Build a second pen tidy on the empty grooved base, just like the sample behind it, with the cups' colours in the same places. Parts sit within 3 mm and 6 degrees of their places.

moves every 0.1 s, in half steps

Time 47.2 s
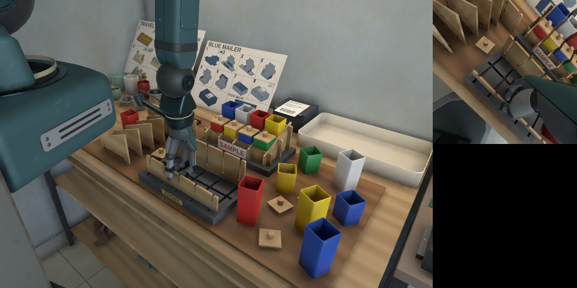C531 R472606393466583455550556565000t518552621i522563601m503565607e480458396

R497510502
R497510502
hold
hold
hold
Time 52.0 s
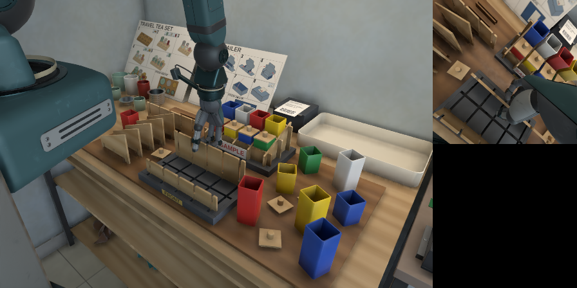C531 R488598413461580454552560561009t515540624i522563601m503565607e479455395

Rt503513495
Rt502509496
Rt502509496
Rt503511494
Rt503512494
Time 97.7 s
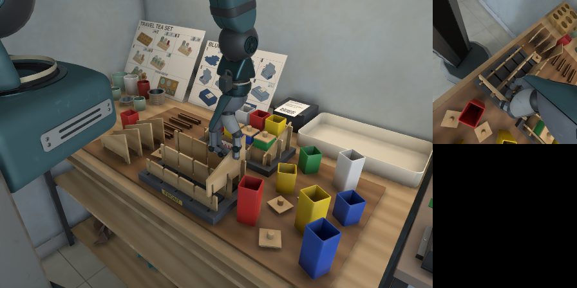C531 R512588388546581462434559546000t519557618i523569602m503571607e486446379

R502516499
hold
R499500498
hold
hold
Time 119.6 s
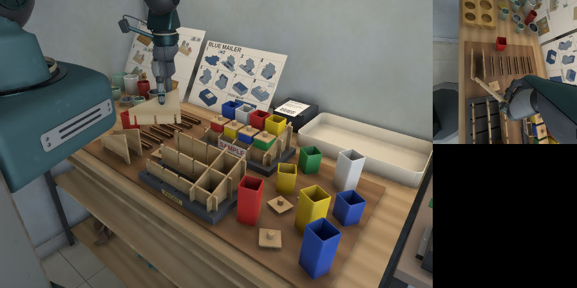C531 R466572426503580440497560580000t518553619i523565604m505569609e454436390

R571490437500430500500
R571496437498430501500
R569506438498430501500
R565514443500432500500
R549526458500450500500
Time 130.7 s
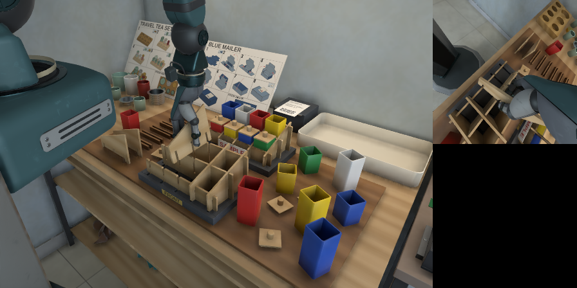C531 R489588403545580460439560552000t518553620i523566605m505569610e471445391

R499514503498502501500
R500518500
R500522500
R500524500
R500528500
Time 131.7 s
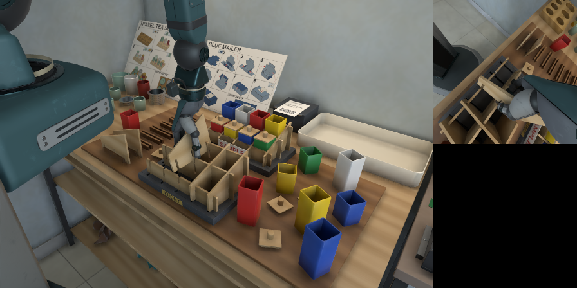C531 R489597404544580458440561552000t519550621i523561600m505568610e474452396

R506500501t499507497
hold
Rt499508497
R496506501t501507498
R494504502
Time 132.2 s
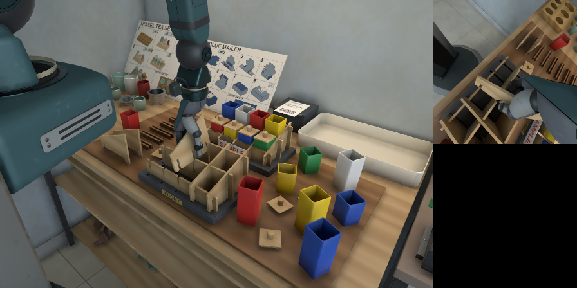C531 R490596403543580458440560552000t517551621i523563604m505568610e474452396

R497502502
R498500501t502507497i500500501
R497498499
R499498498i500499500
R500496500
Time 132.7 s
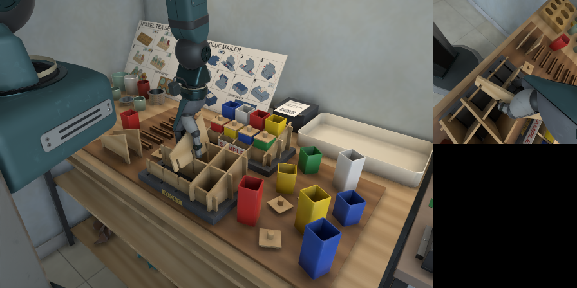C531 R490596404543580458439560552000t518551621i523564605m505568610e474452396

R500492500
R500480500
R500470500
R500464500
R500468500
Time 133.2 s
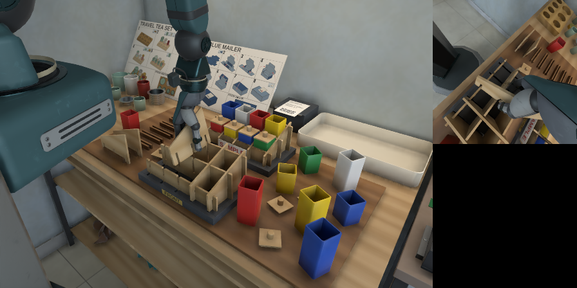C531 R490591404544580458439560552000t518552621i523565605m505568610e472447393

R500480500i500499500
Rt501507497m500499500
Rt500507497
hold
hold
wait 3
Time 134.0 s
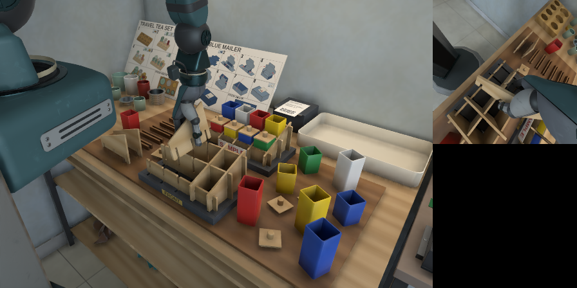C531 R490588404543580458439560552000t518552621i523565605m505568610e471445391

R498478504500504500500
R496458512502510499500
R492460539505530497500
R485478565508552495500
R482498581513562494500
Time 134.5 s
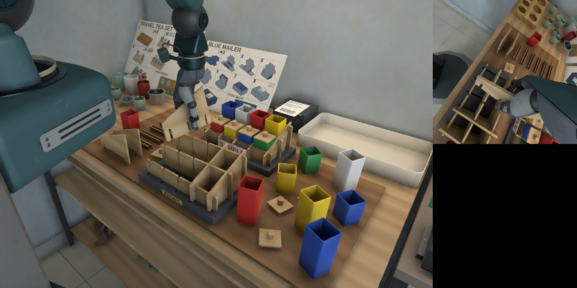C531 R487581413533580451458559568000t518552621i523565605m505568610e466441390

R481510584514566496500
R480516582515566497500
R478522584516564499500
R478528584517564501500
R480530582518564502500
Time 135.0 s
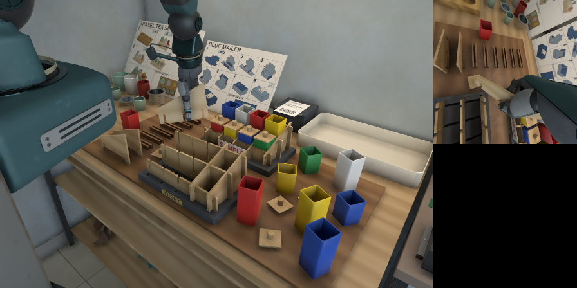C531 R481587435504587451505549587000t518552621i523565605m505568610e463447398

R479532581519562504500
R478536579519560507500
R479542578520560508500
R481546577520558508500
R482550571518552510500
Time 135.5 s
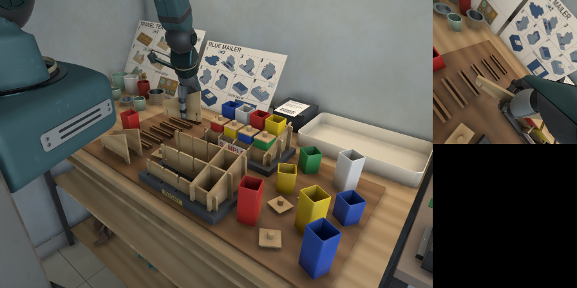C531 R475597456476593471548538579000t518552621i523565605m505568610e462458407

R481556563517546511500
R487556542513532508500
R494550520508518505500
R498530508
hold
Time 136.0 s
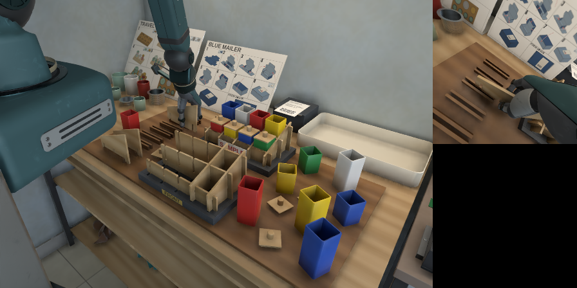C531 R472608465467593483562535570000t518552621i523565605m505568610e461471414

R500502500
hold
hold
hold
R502500499502500499500
hold
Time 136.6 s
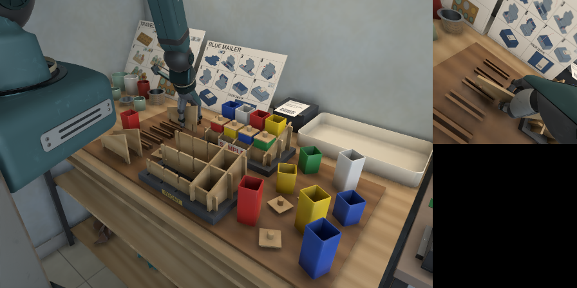C531 R472608465467593484562534571000t518552621i523565605m505568610e461471414

R503498501
hold
hold
hold
R500508500
R498516501498500501500
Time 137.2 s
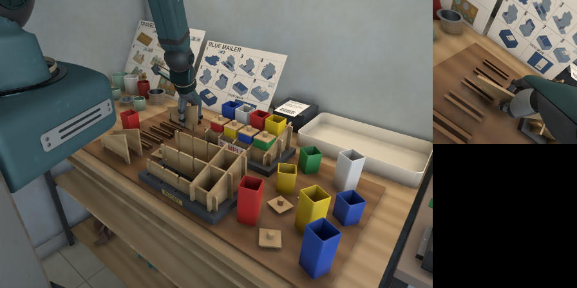C531 R473608465467593484562534571000t518552621i523565605m505568610e462471414

R498520501
R498516501
R500508500
hold
hold
hold
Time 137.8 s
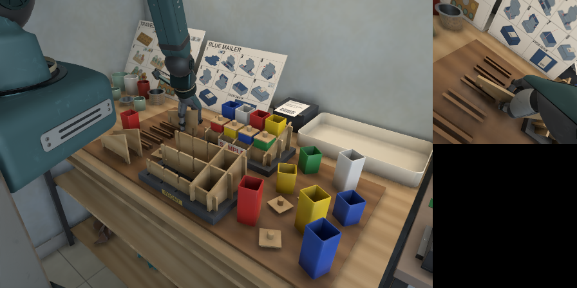C531 R473612465467593483562535570000t518552621i523565605m505568610e462474415

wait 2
R500504500
R500508500
R500510500
R500510500
hold
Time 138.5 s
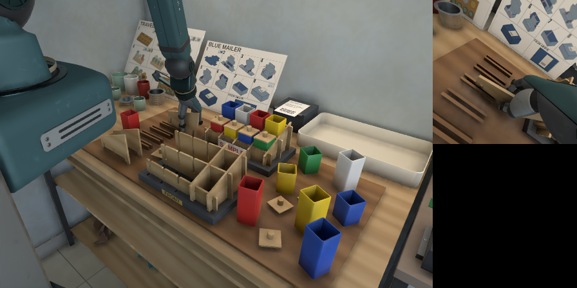C531 R473614465467593483562535570000t518552621i523565605m505568610e462475416

hold
hold
hold
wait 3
R500498500
R499498498
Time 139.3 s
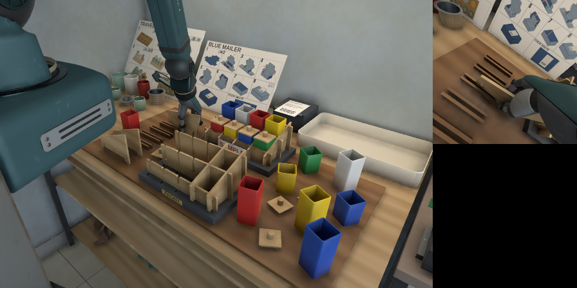C531 R473614465467593483562535570000t518552621i523565605m505569610e462476416

hold
hold
R499500498
R499502498
R500504500
R500504500
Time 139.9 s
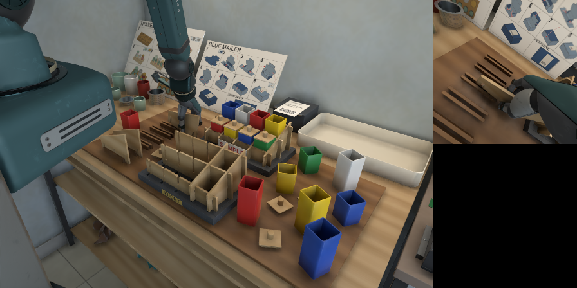C531 R472614465467593483562535570000t518552621i523565605m505568610e462476416

R502504499
R502504499
R500502500
hold
hold
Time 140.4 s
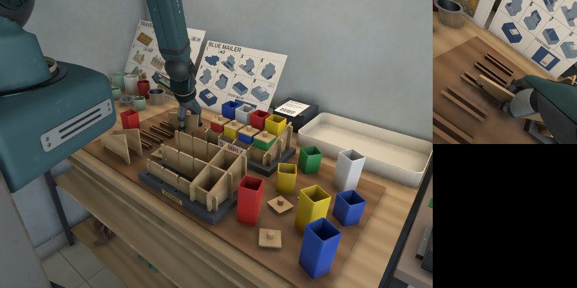C531 R472615464467593483562535570000t517552621i523565606m505568610e462476416

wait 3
R500502500
hold
R500504500
R500504500
R500504500
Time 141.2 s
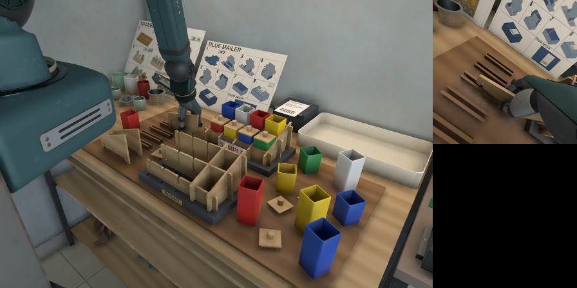C531 R472615465467593483562535570000t517552621i523565605m505568610e462477416

hold
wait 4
Rt500493502i500499500
Rt501494501i500499500
Rt502495501i500501500
Rt501497501i500501500m500501500
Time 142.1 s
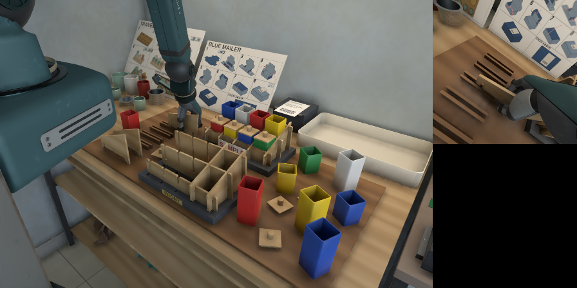C531 R472616465467593483562535570005t518547622i523565605m505568610e462477416

Rt499500500
Rt499501500
Rt498498500
R500500500t498494501
Rt498493501
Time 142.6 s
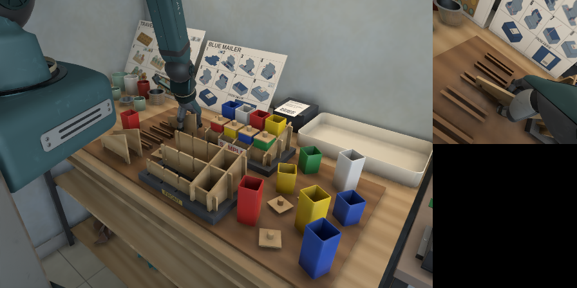C531 R472616464467593483562535570010t516543623i523566605m505568610e462477416

Rt499494501
Rt499496501
hold
hold
R501496502t500499500
R502492503
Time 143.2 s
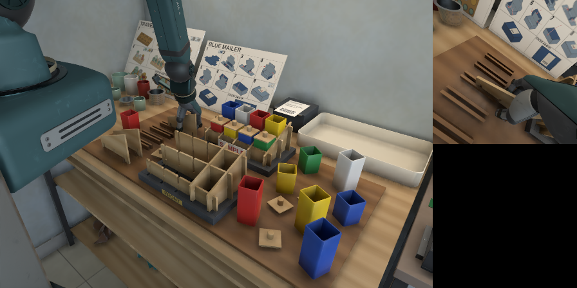C531 R472616465467593483562535570015t515537624i523566605m505568610e462477416

R502482503
R501472502
R500458500
R499446498
R500440500
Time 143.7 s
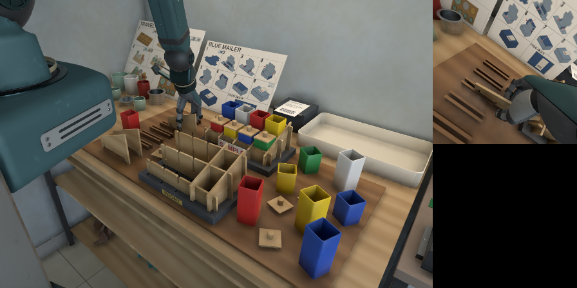C531 R473607465467593484562535570015t515537624i523566605m505568610e461469414

R500440500498498501500
R500438500488498503500
R499434503477500508500
R501436504472500511500
R501446504473500510500
